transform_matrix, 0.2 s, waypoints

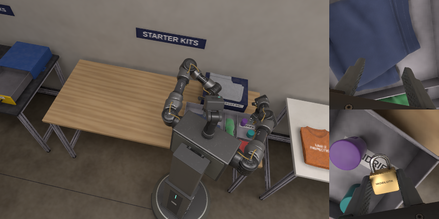R 678 -180 79, 0 0 -100, 94 -35 0, 39. L 440 150 178, 0 0 -100, 100 -9 0, 60. Base. Camera -650 -149 1681, 49 31 -81, 59 -81 5
right matrix: 0.346 0.938 -0.005 0.678 0.938 -0.346 0.000 -0.180 -0.002 -0.004 -1.000 0.079; gripper: 0.039
left matrix: 0.089 0.996 0.002 0.440 0.996 -0.089 -0.003 0.150 -0.003 0.002 -1.000 0.178; gripper: 0.060
base: 0.000 0.000 0.000

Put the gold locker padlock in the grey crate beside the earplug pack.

right matrix: 0.342 0.940 -0.005 0.678 0.940 -0.342 -0.004 -0.180 -0.005 -0.003 -1.000 0.058; gripper: 0.034
left matrix: 0.089 0.996 0.002 0.440 0.996 -0.089 -0.003 0.150 -0.003 0.003 -1.000 0.178
